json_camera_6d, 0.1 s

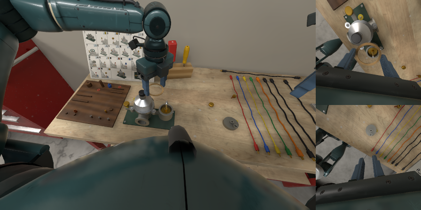R 363 -40 298, 0 61 80, 79 -49 37, 21. L -11 -65 434, -3 62 78, 76 -49 42, 66. Base. Head 8 53. Camera 1317, 0 -60 -80
{"right": {"position": [0.363, -0.040, 0.298], "rotation": [-0.613, -0.628, 0.479, 0.790, -0.489, 0.371], "gripper": 0.021}, "left": {"position": [-0.011, -0.065, 0.434], "rotation": [-0.646, -0.611, 0.458, 0.763, -0.492, 0.420], "gripper": 0.066}, "base": [0.000, 0.000, 0.000], "head": [0.147, 0.923]}

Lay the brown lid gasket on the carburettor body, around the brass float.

{"right": {"position": [0.363, -0.040, 0.298], "rotation": [-0.614, -0.628, 0.478, 0.790, -0.489, 0.371], "gripper": 0.022}, "left": {"position": [0.025, -0.037, 0.451], "rotation": [-0.710, -0.571, 0.412, 0.704, -0.550, 0.450], "gripper": 0.064}, "base": [0.000, 0.000, 0.000], "head": [0.147, 0.923]}
